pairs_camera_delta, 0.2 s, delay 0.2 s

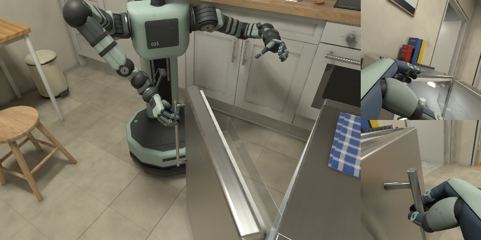R -9 -9 923, 84 48 26, -13 65 -75, 0, tips 13 34 103, 17 43 105, 3 48 106, -11 49 103. L 333 -244 970, -65 65 -39, -61 -13 79, 81, tips 13 10 103, 18 -89 104, 3 -89 105, -11 -90 102. Camera 1337, -3 -76 -65

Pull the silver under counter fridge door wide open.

R: position x=-96 y=+27 z=-28 rotation rx=+0.0 ry=+2.9 rz=+2.4 thumb thumb_x=+0 thumb_y=+2 thumb_z=-1 index index_x=+0 index_y=-3 index_z=-1 middle middle_x=+0 middle_y=-5 middle_z=-2 ring ring_x=+1 ring_y=-4 ring_z=-2 | L: position x=+0 y=+0 z=+0 rotation rx=-0.1 ry=+0.0 rz=-0.1
